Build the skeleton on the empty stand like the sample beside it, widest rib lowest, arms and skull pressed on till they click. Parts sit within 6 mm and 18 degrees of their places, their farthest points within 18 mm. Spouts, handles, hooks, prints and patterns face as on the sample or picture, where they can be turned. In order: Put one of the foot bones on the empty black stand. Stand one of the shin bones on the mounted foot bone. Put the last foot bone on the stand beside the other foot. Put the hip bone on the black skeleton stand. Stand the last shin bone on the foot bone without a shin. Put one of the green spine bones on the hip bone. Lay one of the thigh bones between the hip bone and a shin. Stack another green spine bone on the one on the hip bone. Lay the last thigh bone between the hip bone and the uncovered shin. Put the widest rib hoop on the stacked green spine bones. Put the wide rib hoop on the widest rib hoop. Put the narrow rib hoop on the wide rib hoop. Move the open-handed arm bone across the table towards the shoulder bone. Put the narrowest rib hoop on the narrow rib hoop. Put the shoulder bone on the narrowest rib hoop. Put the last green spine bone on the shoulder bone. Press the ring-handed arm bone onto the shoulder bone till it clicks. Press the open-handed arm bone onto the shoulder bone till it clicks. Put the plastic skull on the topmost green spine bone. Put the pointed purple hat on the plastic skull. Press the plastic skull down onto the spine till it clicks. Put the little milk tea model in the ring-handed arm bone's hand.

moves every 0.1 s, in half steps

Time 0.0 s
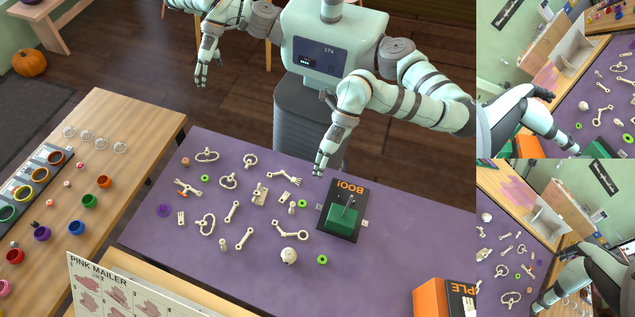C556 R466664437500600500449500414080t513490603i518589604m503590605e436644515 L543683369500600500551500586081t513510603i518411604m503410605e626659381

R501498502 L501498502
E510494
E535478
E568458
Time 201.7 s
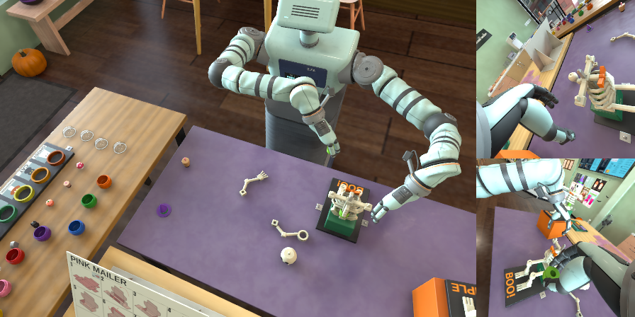C556 R556707397533594509528500404022t513524604i518558606m502559608e473678455 L586718348500600500586500551055t513494605i518427605m503427605e641707413

B523519500
B533528500
B539533500
B542535500
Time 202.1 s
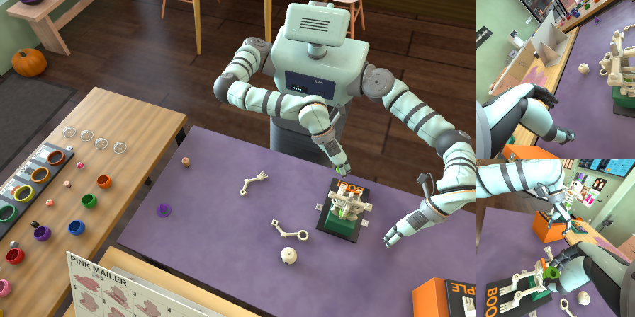C556 R561708380533594510528500404022t513524604i518558606m502559608e478679438 L591719330500600500586500551055t513494605i518427605m503427605e645707396

R501494508500500500500 B540533500
B534528500
B525521500
B514512500
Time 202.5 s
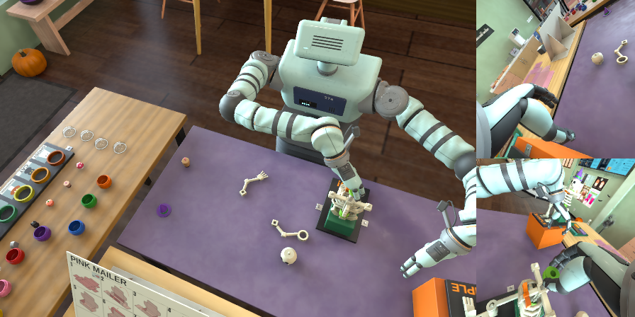C556 R567708360533594510528501404022t513524604i518558606m502559608e482678420 L597719310500600501586500551055t513494605i518427605m503427605e652706378

hold
hold
hold
hold
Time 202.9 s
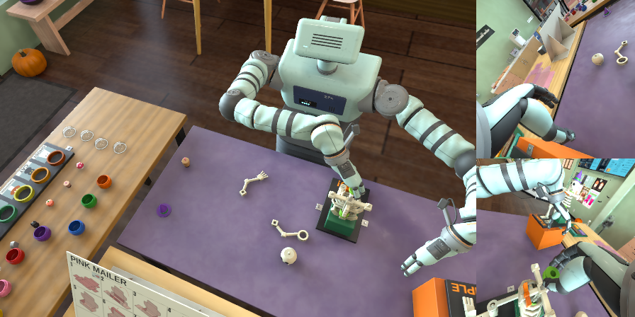C556 R567707361533594509528500404022t513524604i518558606m502559608e483678418 L597718311500600500586500551055t513494605i518427605m503427605e652706377

hold
hold
hold
hold
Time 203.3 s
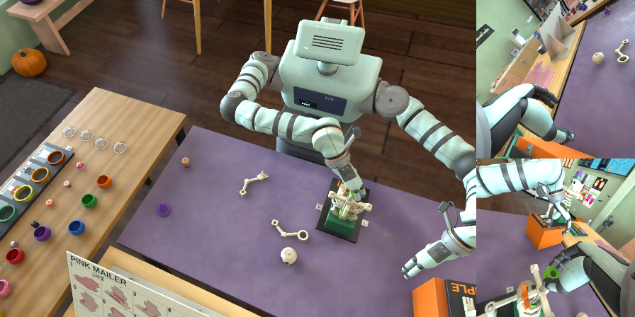C556 R567707360533594510528500404022t513524604i518558606m502559608e483678418 L597718310500600500586500551055t513494605i518427605m503427605e652707376

hold
hold
hold
hold
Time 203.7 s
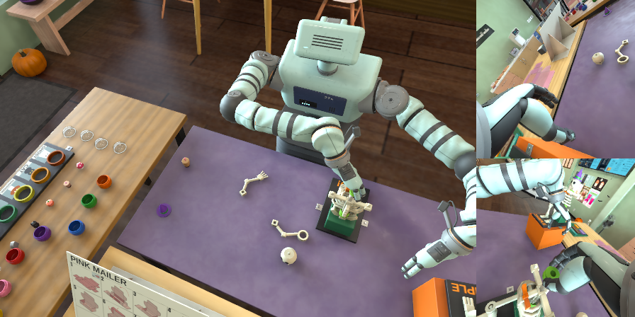C556 R567707360533594510528500404022t513524604i518558606m502559608e483678418 L597718310500600500586500551055t513494605i518427605m503427605e652707376

hold
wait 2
R500506504495500504500
R500516506492500507500
R499518509490500508500
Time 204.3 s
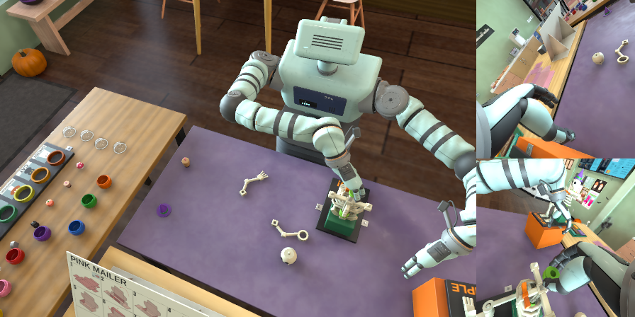C556 R567709361530595507528498404022t513524604i518558606m502559608e483678418 L597718310500600500586500551055t513494605i518427605m503427605e652707376

R499516509490500508500
R500510506
R500504504499500503500
R499504503
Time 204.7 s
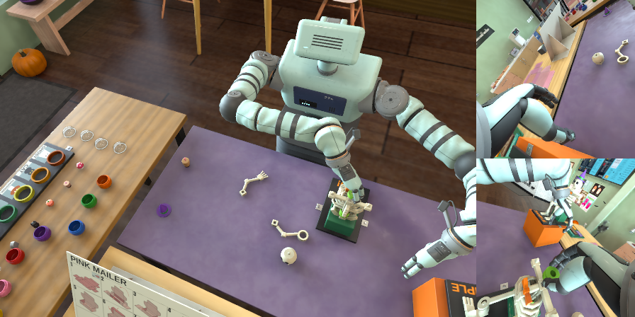C556 R567712361527596503528495404022t513524604i518558606m502559608e483678418 L597718310500600500586500551055t513494605i518427605m503427605e652707376

R499506503
R499506503
R500506504
R500510504
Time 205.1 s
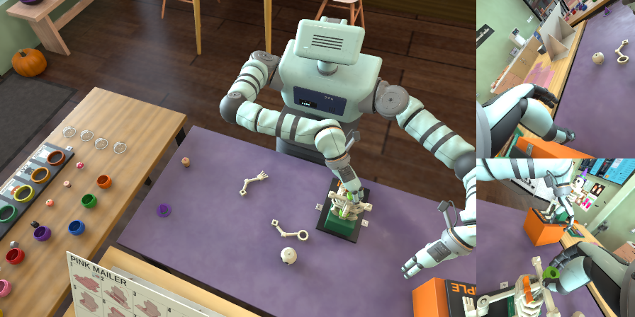C556 R567714361526596503528495404022t513524604i518558606m502559608e483679418 L597718310500600500586500551055t513494605i518427605m503427605e652707376

R499512503
R499514503
R499516503
R499514503
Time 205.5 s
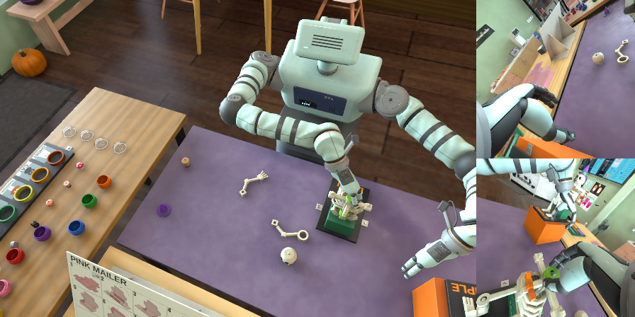C556 R567718361526596503528495404022t512524604i518558606m502559608e483681417 L597718310500600500586500551055t513494605i518427605m503427605e652707376

R500508504
R500502504
hold
hold
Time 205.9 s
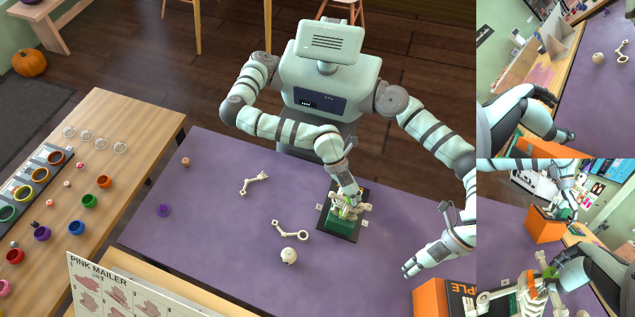C556 R567720361526596503528495404022t512524604i518558606m502559608e482682417 L597718310500600500586500551055t513494605i518427605m503427605e652707376

hold
Rt500506498i500499499m500496499
R498498501t500502500i500499500m500499500
R500496500t500499500i500501500m500501500
R500494500t500499500i500501500m500501500
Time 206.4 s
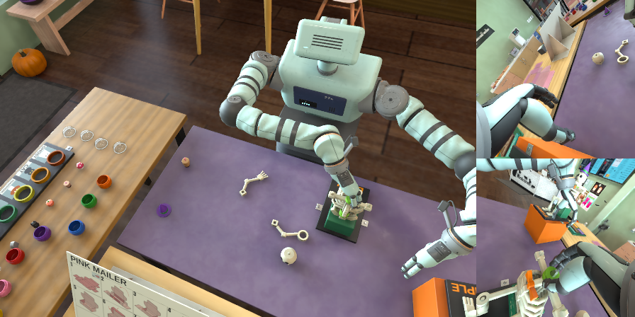C556 R567720361526596503528495404025t512522605i518559606m502560608e483682417 L597718311500600500586500551055t513494605i518427605m503427605e652707376

R496484501t500499500i500502500m500502500
R489470506t500498500i500503500m500503500
R472460511t500495500i500505500m500507499
R453456516499502503500t500493500i500505499m501506498
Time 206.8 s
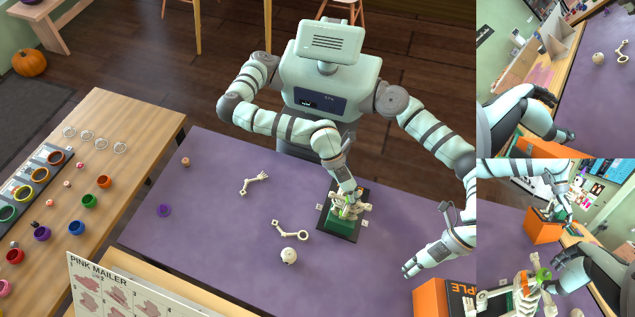C556 R563714362526597503528495404033t512518605i518563606m502565607e480680419 L597718310500600500586500551055t513494605i518427605m503427605e652707376

R431464522500502504500t500495500i500503499m501503498
R416476526500502504500m501499499
R407488527500502506500i500499500m501498499
R406496527501502508500
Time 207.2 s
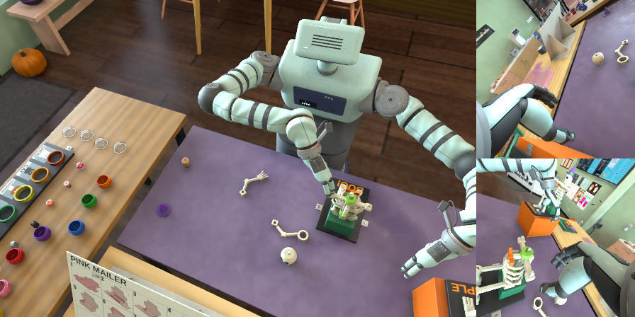C556 R544710367522597501526495404037t512515605i518565605m503565606e467677426 L597718310500600500586500551055t513494605i518427605m503427605e652707376

R406502529501502508500
R406504527499502509500
R404508528499504509500
R404510528502504510500
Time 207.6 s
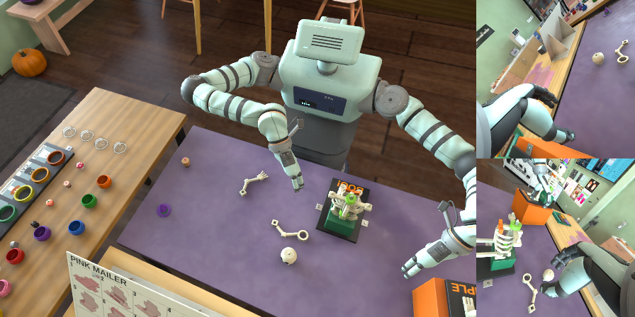C556 R523711372516599500524496403037t512515605i518564605m504565605e452678438 L597718310500600500586500551055t513494605i518427605m503427605e652707376

R406510527502502510500
R408508529501502508500
R406510529499504509500
R406510527500504511500
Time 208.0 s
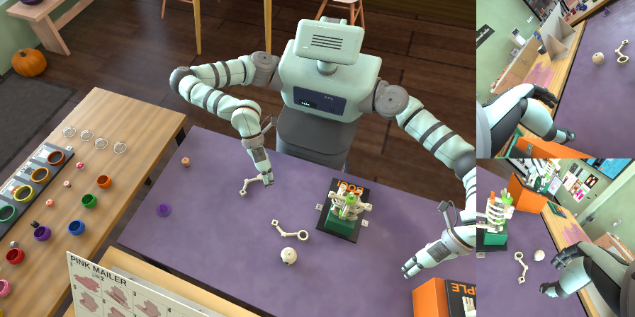C556 R502714378510600499522497403037t512515605i518564605m504565605e441681451 L597718310500600500586500551055t513494605i518427605m503427605e652707376

R406508527502502510500
R407508527501502508500
R407510527501504508500
R410508528500504506500
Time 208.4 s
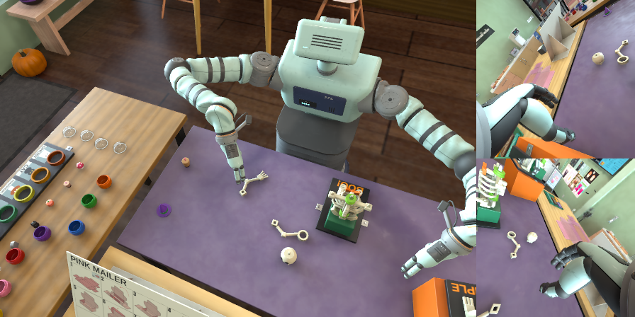C556 R481717384504600500520499402037t512515605i518564605m504565605e434683466 L597718311500600500586500551055t513494605i518427605m503427605e652707376

R418506525500502506500
R427506521
R444506517501500504500
R460502513
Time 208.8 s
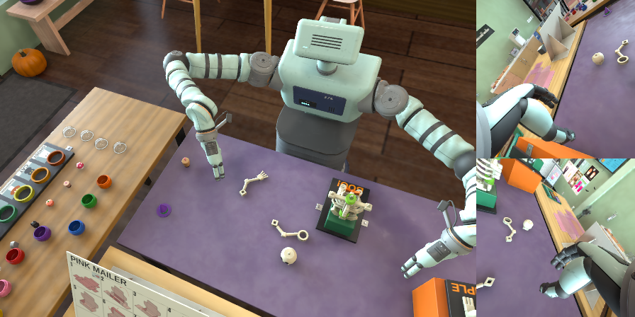C556 R467719388501600500520500402037t512515605i518564605m504565605e432685477 L597718311500600500586500551055t513494605i518427605m503427605e652707376

R478500509499502503500
R491498504
R497498503500500500500
hold
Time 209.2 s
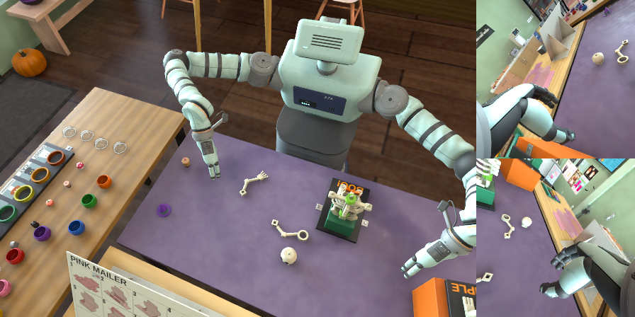C556 R464719388501600500519500402037t512515605i518564605m504565605e431685479 L597718311500600500586500551055t513494605i518427605m503427605e652707376

hold
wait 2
R503496501
hold
R503498501
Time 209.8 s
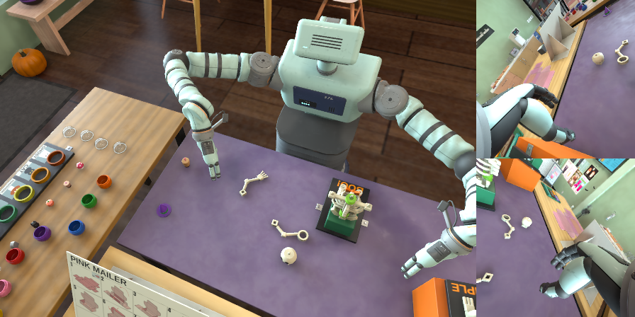C556 R465719388501600500519500402037t512515605i518564605m504565605e431685479 L597718311500600500586500551055t513494605i518427605m503427605e652707376

hold
hold
hold
B500498500
B500491500
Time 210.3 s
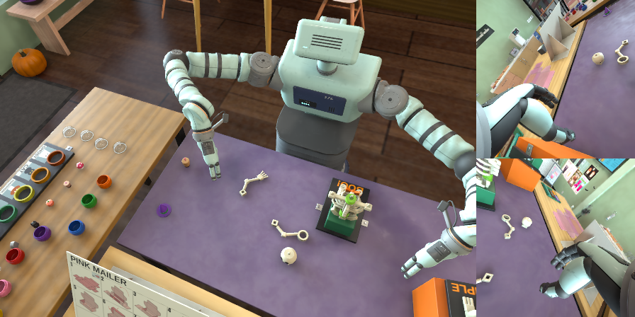C556 R465719388501600500519500402037t512515605i518564605m504565605e431685479 L597718311500600500586500551055t513494605i518427605m503427605e652707376

B500482500
B500472500
B500464500
R493498505 B500456500
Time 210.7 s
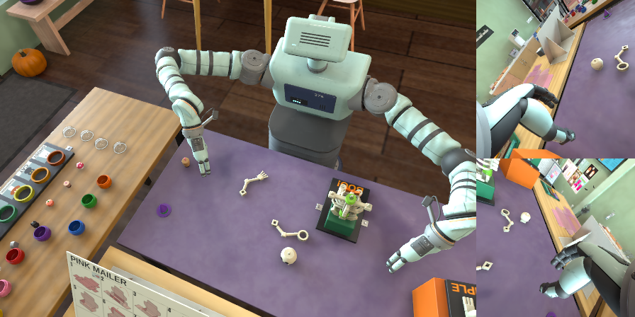C556 R454719393500600500519500402037t512515605i518564605m504565605e420685484 L586718315500600500586500551055t513494605i518427605m503427605e641707381

B500449500
B500443500
B500438500
B500435500
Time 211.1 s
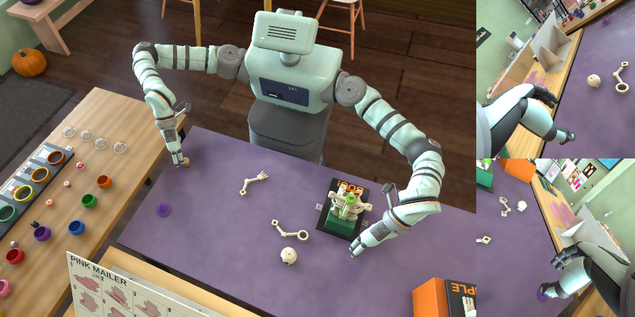C556 R432719402500600500519500402037t512515605i518564605m504565605e398685493 L564718325500600500586500551055t513494605i518427605m503427605e618707391

B500433500
B500433499
B500434499
B500436500
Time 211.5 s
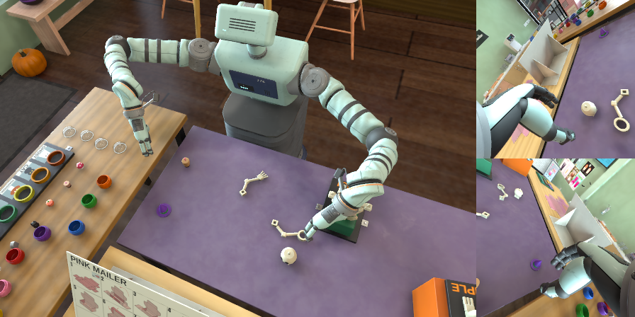C556 R404719415501600500519500402037t512515605i518564605m504565605e371685505 L536718337500600500586500551055t513494605i518427605m503427605e591707403

B500439500
B500444500
B500451500
B500458500
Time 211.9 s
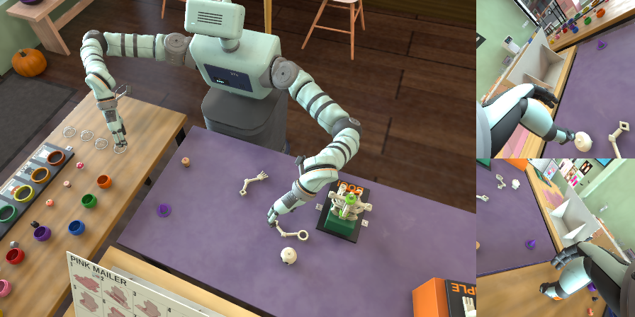C556 R380719425501600500519499402037t512515605i518564605m504565605e348685515 L512718348500600500586500551055t513494605i518427605m503427605e568707413

B500466500
B500475500
B500484500
B500493500
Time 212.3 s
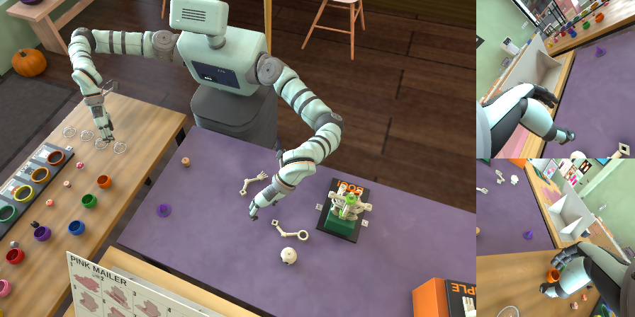C556 R369719430501600500519499402037t512515605i518564605m504565605e337685520 L502718352500600500586500551055t513494605i518427605m503427605e557707418

hold
hold
L505514507501506502500t500497500i500506501m500505500
L505528513503512501500t500491500
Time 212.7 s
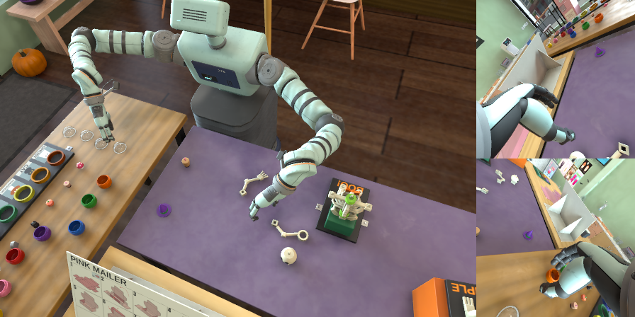C556 R370719429500600500519500402037t512515605i518564605m504565605e337685520 L503720352499600500587500550053t513494605i518428605m503428605e558707418

L508538514505518502500i500505500m500505500
L509544514508524503500t499497500i500505500m500505500
L512546515508528503500t499497500m500505500
L512546515508532503500t500494499i500505499m500503499
